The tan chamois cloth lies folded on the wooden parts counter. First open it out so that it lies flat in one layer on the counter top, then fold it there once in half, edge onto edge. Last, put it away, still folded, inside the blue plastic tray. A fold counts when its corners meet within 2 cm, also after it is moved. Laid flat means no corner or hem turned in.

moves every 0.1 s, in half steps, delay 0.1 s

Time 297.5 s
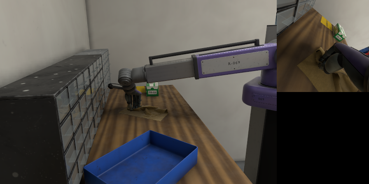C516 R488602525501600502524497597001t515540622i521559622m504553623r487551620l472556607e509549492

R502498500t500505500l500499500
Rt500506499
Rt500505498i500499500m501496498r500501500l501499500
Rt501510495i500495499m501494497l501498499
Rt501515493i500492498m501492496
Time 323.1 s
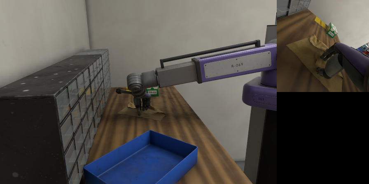C516 R500601512503599512524487596033t515523622i521571623m504571623r488572620l472574608e520550477

R500502500
R500502500
R502498500
R502498500
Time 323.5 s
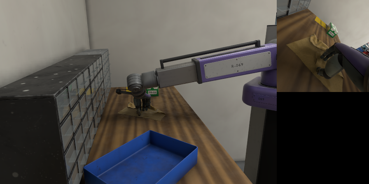C516 R500602512503599512524487596033t515524622i521571623m504571623r488572620l472574608e520551477

hold
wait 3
R500490500t500499500i500501500m500502500r500501500l500502500
R500480500500498500500t500495500i500505500m500505500r500505500l500505499
R502472500498490500500t500492500i500508500m500508500r500508500l500508499
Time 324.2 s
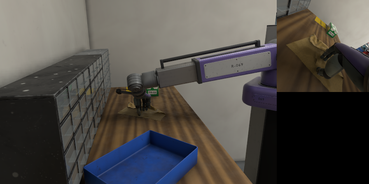C516 R500601512503599512524487596033t515523622i521571623m504572623r488572620l472574608e520550477

R504472499496480499500t500489500i500511500m500510500r500511500l500508498
R511478498494470499500t500488500i500511500m500511500r500511500l500508498
R515484495494466499500t500489500i500511500m500511500r500511500l500508498
R522490495494464501500t500492500l500508498
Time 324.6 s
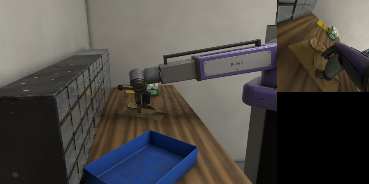C516 R501596512502599510513489599055t515513622i521583623m504582623r487583620l472583606e524546477

R524494495494462501500
R526498495494462501500
R524502495494462501500
R520510494494464501500
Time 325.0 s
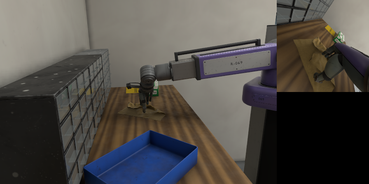C516 R505595511500600507488494599069t515505622i521590623m504590623r487590620l472590604e536543479

R515516497494464501500
R509524498494472499500
R506528501496480499500
R502528500
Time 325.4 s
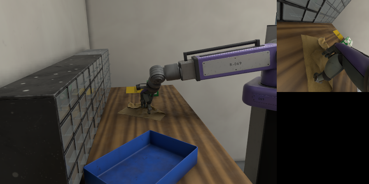C516 R508598510500600502465498594070t515505622i521590623m504590623r487590620l472591604e546545481

R500520500
R500512498
hold
hold
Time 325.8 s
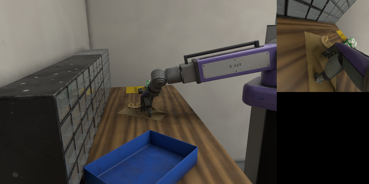C516 R508602510500600501461499592070t515505622i521590623m504590623r487590620l472591604e547548482

hold
R500504500498500500500
R500504500496500499500
hold
hold
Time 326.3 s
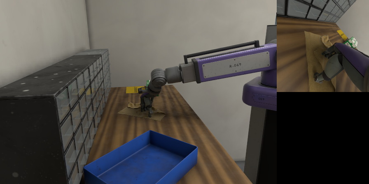C516 R508602510500600500461500592069t515506622i521590623m504590623r487590620l472591604e546548483

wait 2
R500504502m501500501
R494504507502508500500
R489504512502518500500
R486504515500524500500
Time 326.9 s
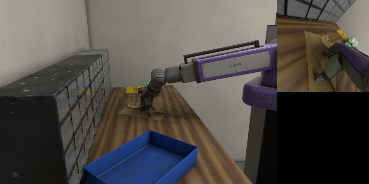C516 R508602511500600500462500593070t515505622i521590623m504589623r487590620l472591604e546548483

R486504517500526500500t501500500
R485504519500526500500m500502500
R485504519500526500500m500503500
R485504519500524500500t502501500
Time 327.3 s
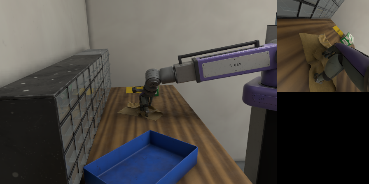C516 R505602514500600500478500597070t514504622i521590623m504588623r487590620l472591604e539548484

R485504519500524500500m500503500
R484504519500526500500
R484504519500526500500m500503500
R484504517500526500500t502501500
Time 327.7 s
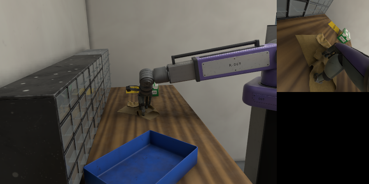C516 R502602517500600500493500600070t515505622i521590623m504590623r487590620l472591604e532548486

R486504515500524500500m499502500
R492504510
hold
hold
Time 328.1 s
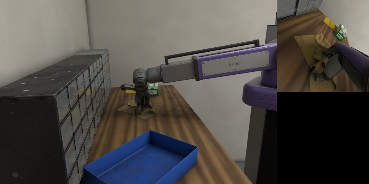C516 R500602520500600500507500600070t515505622i521590623m504590623r487590620l472591604e526548488

Rm500502500
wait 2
R500496500
R500484500m501501500
R500470500
R502456500t499500500m500499500
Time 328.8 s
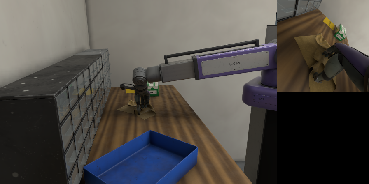C516 R500601520500600500508500600070t516505622i521590623m504592623r487590620l472591604e526547489

R500460500m500498500
hold
hold
hold
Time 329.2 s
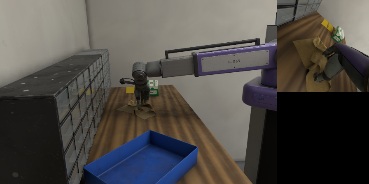C516 R499595520500600500508500600070t515505622i521590623m504590623r487590620l472591604e526542489

R484496509500490500500t500502500i500498500m500498500r500499500l500498501
R466494517502478500500t500505500i500495500m500494500r500496500l500495502
R450492524502468500500t500509500i500492500m500491500r500492500l500492502
R447492527502466500500t500511500m500490500r500490500l500491502
R444492529502464500500i500493500m500495500r500495500l500497501
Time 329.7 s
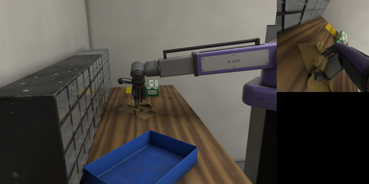C516 R494594523500600501496499600060t515510622i521585623m504585623r487587620l472586605e523542491

R447494527502464500500t500502500i500498500m500501500r500496500
R464496516t500498500i500495500m500499500r500497500l500498501
R486498507500490502500t499494500i500498500r500499500l500501500
Rt500498500m500497500r500498500l500498500
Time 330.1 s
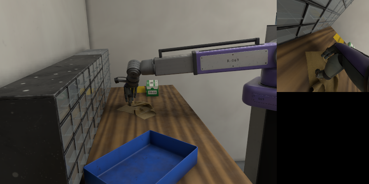C516 R485593528501600501476499597049t516517622i521580623m504581623r488581620l472583606e519541496

Rt500503500m500498500l500499500
Rt500506499i500497500m500499500
Rt500501500i500500501l500503499
Rt500499500i500500501l501500500
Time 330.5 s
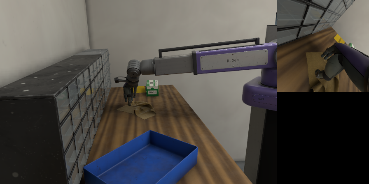C516 R484593528500600501474499597048t515515622i521578623m504578623r488578620l472581606e519541497

R496504501500496500500t500504500i500498500m500498500l500499500
R489514504500488500500t500501500i500500499m500499500l500497501
R484522507502482500500l500497501
R482524508502480500500m500501500
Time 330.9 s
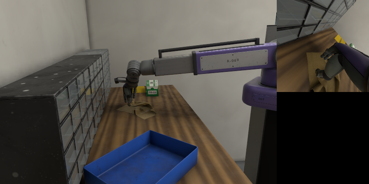C516 R483595528500600501471499596043t515518622i521575623m504577623r488578620l472580606e519542497

R482524508500486500500i500501500l500501500
R484526507l500501500
R489526506500498500500
R493520503
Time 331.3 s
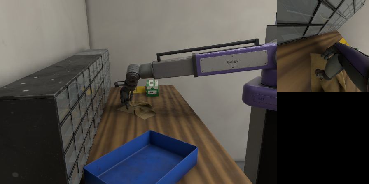C516 R479600530500600501462499593045t515517622i521577623m504578623r488578620l472579607e518546500

R498512502
hold
R502504498
hold
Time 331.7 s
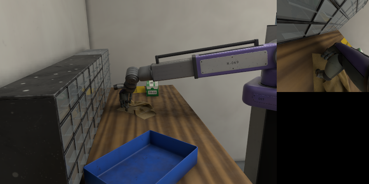C516 R478602530500600501462499592045t515517622i521577623m504578623r488578620l472580607e517549500

hold
R502504500498500500500t500500501
R500504502496500499500
R500504502496500499500
hold
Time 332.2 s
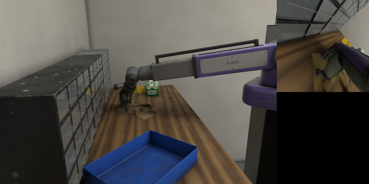C516 R478602530500600499462501592045t515517622i521577623m504577623r488578620l472580607e517548501

R501504504500506500500
R502504509500510500500
R501504515500516500500
R502504521500522500500
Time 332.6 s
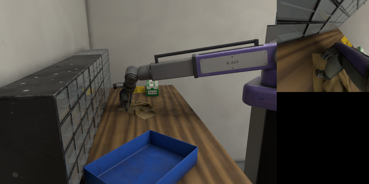C516 R478602531500600498465502594046t515516622i521577623m504577622r488578620l472580607e516548502

R503504525502526498500t500502500
R502504527502528498500m499502501
R502504527502528500500t501503499
R504504528500528500500
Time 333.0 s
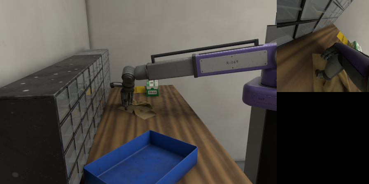C516 R479602536501600499482501598046t515516622i521577623m504577623r488578620l472580607e512548504

R507504524500528500500t501503499
R505504522500526500500t500502500m500503501
R506504518500522500500m500504501
R505504515500516500500m500505501
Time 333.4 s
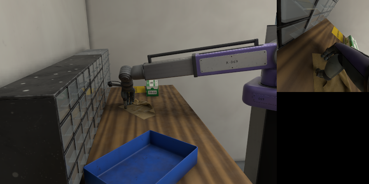C516 R479603541500600499499501600043t515519622i521577623m504575622r488578620l472580607e508548507

hold
R501504504500504500500i500501500m500505501
R502504500m500505501
Rt500501500
Rt501500500
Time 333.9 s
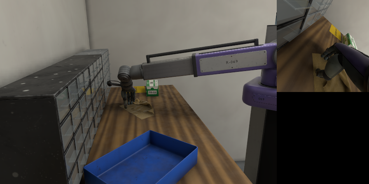C516 R480602542500600499504501600044t515518622i521578623m504577623r488578620l472580607e506549508

R502498500m499505501
R502488500t500499500
R500474500500496500500m500504501
R500464498500492500500m500499500
R502468498500490500500m501496499
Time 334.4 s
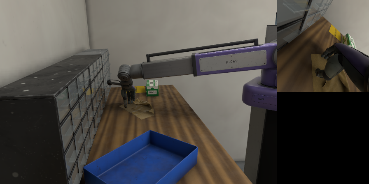C516 R480600542500600499504501600047t515518622i521578623m503582624r488578620l472580607e507547508

R502482498
hold
Rm500499500
hold
R502496498500498500500t500501500i500498500m500499500r500497500l500498500
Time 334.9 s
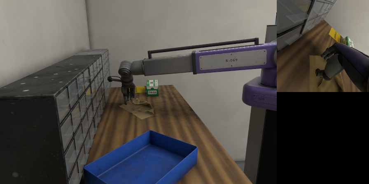C516 R480597542500600499499501600045t515518622i521578623m504578623r488578620l472580607e508543508

R505486495502486500500t500504500i500495500m500496500r500494500l500495501
R508474490503472503500m500495500l500496501
R516474483503462503500t500504500i500496500l500496501
R519482480502460500500t500504500i500497500m500496500
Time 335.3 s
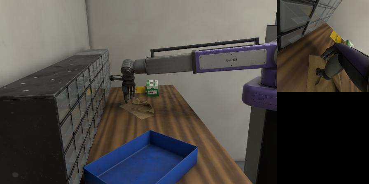C516 R481594541499600500487500599038t515521622i521574623m504574623r488573620l472575608e511542507

R521492480502460500500i500499500m500499500
R521494480502460500500t499500500
R523496479502460502500t500501500
R524498477502460500500t500506499i500497500m500498500
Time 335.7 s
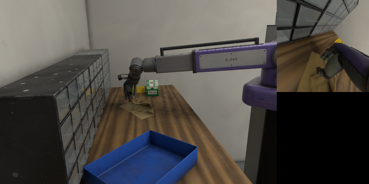C516 R485592537499600501461498592034t515523622i521572623m504572623r488572620l472574608e522540506

R524500477500460500500t500501500i500499500m500499500
R521500478500462500500t500503499i500499500
R521500480502462502500t500498500i500501500
R521500480502460502500
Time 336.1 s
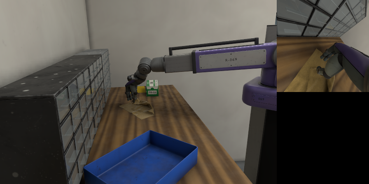C516 R489592533499600502438498579030t515526621i521571623m504571623r488572620l472574608e532540505

R521500478502460502500
R521502478500462500500
R518508484500468500500
R513514489500476500500
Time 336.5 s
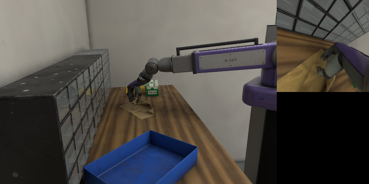C516 R492593529497600502420497560032t515525621i521571623m504571623r488572620l472574608e541541506

R508510493
hold
hold
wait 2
R500500498
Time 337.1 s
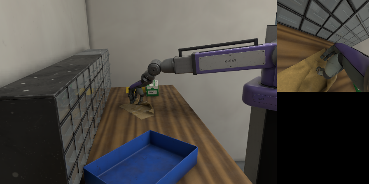C516 R494594528497600502416496554032t515525621i521571623m504571623r488572620l472574608e544542507

R500502498
hold
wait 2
R499510504500494502500
R500520510502490502500
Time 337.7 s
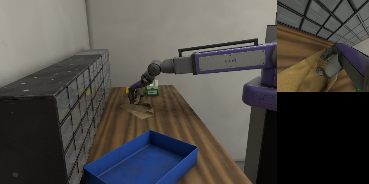C516 R494595528497600502416496554032t515525621i521571623m504571623r488572620l472574608e544542507

R499528514502490502500
R499528512502492502500
R500526508
R502520502
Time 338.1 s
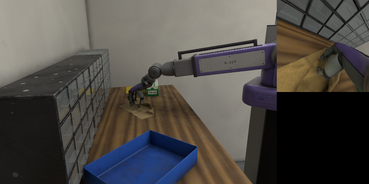C516 R493599530496600503413495549032t515525621i521571623m504571623r488572620l472574608e545547510

hold
hold
Rt500499501
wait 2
R500502500498500498500
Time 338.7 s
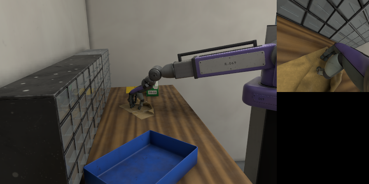C516 R493602530495600503412495548031t515525622i521571623m504571623r488572620l472574608e545549510

R500502500497500493500t499498501
hold
R500502500498500498500t499497501
hold
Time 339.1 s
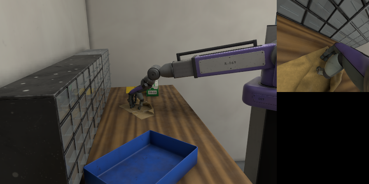C516 R493602530498600501412498548031t515525622i521571623m504571623r488572620l472574608e543548511

hold
Rt499500500i500499500m500499500r500497500
R502502498500500498500t500504500i500496500m500495500r500494500l500497500
Rr500494500
R503500497498500498500t500504500i500496500m500495500r500494500l500497500
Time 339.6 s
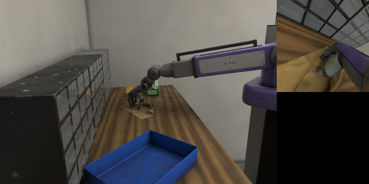C516 R493602530499600501412498548029t515526622i521570623m504570623r488570620l472573608e543548511

Rt500504500i500496500m500495500r500494500l500496500
R502500498498500498500t500504500i500496500m500495500r500494500l500495500
R504500499t500504500i500495500m500495500r500494500
Rt500504500i500495499m500495500r500494500l500495500
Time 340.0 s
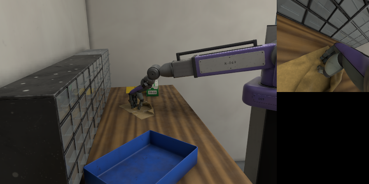C516 R494602530500600500412500548019t515530622i521565623m504563623r488562620l472568608e543548511

R503500497t500504500i500495499m500495500r500494500l500494500
R503498497t500504500m500495500r500494500
R505498497502500502500t500504500i500499500m500495500r500494499l501494500
R505496497503500507500t500504500m500495500r500494499l501494499
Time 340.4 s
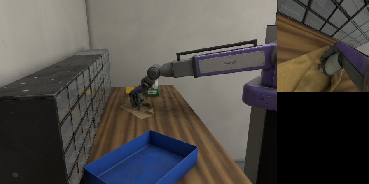C516 R495602530501600500412501548009t515534622i521559622m504557623r488555620l472561608e543547511

Rt500505500m500495500r500494500l500494499
R502498498503500505500t500505500i500498500m500495500
Rt500506500i500496499m500495500l500499500
Rt499506500i500496499m500495500
